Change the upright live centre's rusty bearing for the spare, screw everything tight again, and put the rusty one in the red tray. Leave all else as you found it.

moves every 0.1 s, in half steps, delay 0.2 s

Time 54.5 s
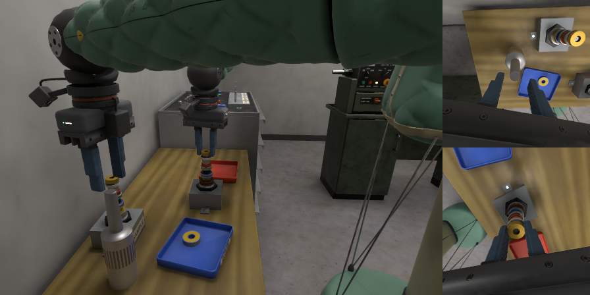C520 R489567417500600500400500494027e545476526 L452552347500600500531500595041e560486279

R502496502500388500500
R502496502500386500500e498516487
R504496501500386500500
R504496501500388500500
R502496500500386500500
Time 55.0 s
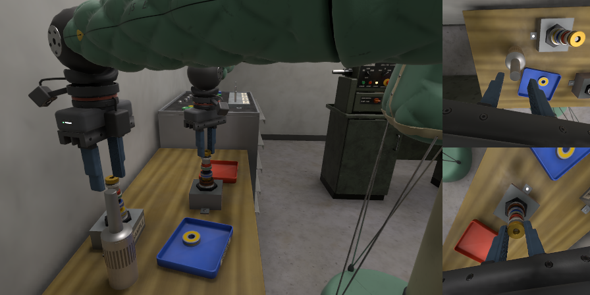C520 R489567417500600500453500412027e545478527 L452552347500600500531500595041e560485279

R502496502500384500500
R502496502500386500500
R504496503500388500500
R504496501500392500500
R502496500500412500500
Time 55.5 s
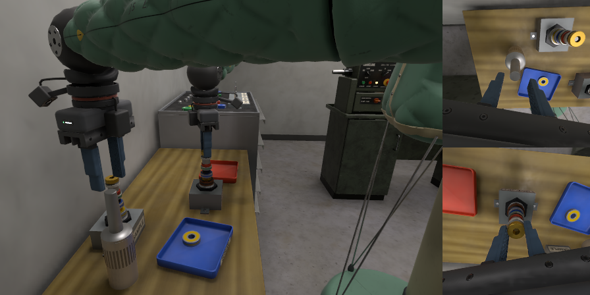C520 R489567417500600499553499415027e545481528 L452552347500600500531500595041e560485279

R502496500500440500510
R504496503500468500500
hold
hold
hold
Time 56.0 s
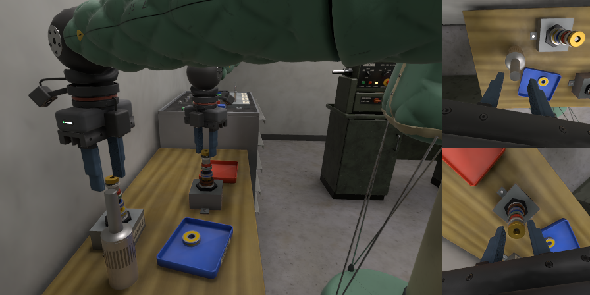C520 R489567417501600500581499441037e545481528 L452552347500600500531500595041e560485279

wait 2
R502496500500546500500e497500481
R502496500500592500500
R502496500500612502500
R504498503502612500500
R502496502500614500500
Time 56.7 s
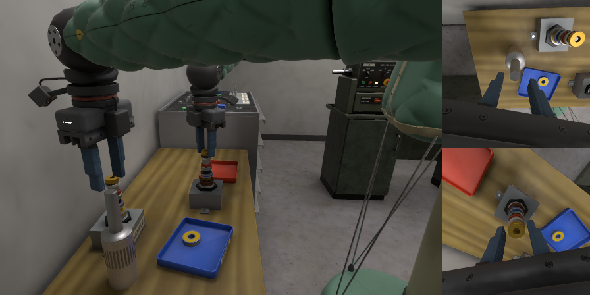C520 R489567417500600500540500409037e545479528 L452552347500600500531500595041e560485279

R502496500500616500500
R502496502500616500500
R504496503500612500500
R504496503500614500500
R504496501500612500500e497500481 Le486506510
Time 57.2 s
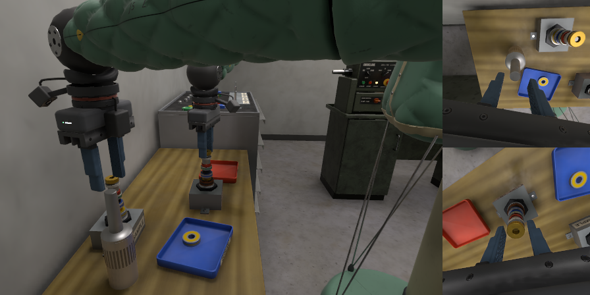C520 R489567417500600500449500414037e545478527 L452552347500600500531500595041e560485280

R502498500500612500500
R502496500500612500500
R504496501500612502500
R504496503502612502500
R504496503500614500500
